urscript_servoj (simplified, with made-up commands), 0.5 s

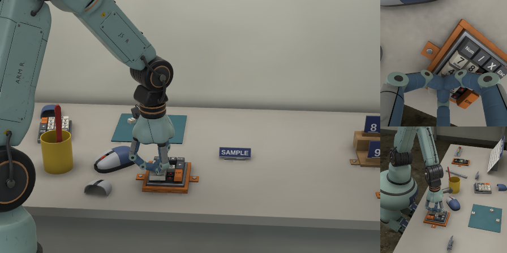R joints 41 10 124 12 38 33, 272 -246 831, 0 0 -100, 12 -99 1, 0, tips 0 -6 130, 5 4 131, -6 3 130. Torso joints 145. Base. Camera -994 -470 1592, 89 10 -45, 11 -99 0
servoj([0.7130, 0.1686, 2.1667, 0.2144, 0.6586, 0.5788])
rq_move(255)
set_thumb([0.000, -0.006, 0.130])
set_index([0.005, 0.004, 0.131])
set_middle([-0.006, 0.003, 0.130])
set_torso([0.145])
set_base([0.000, 0.000, 0.0000])

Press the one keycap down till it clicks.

servoj([0.7179, 0.1441, 2.1584, 0.2056, 0.7005, 0.5862])
rq_move(217)
set_thumb([0.000, 0.014, 0.115])
set_index([-0.019, -0.011, 0.105])
set_middle([0.017, -0.010, 0.106])
set_base([0.000, 0.000, -0.0002])
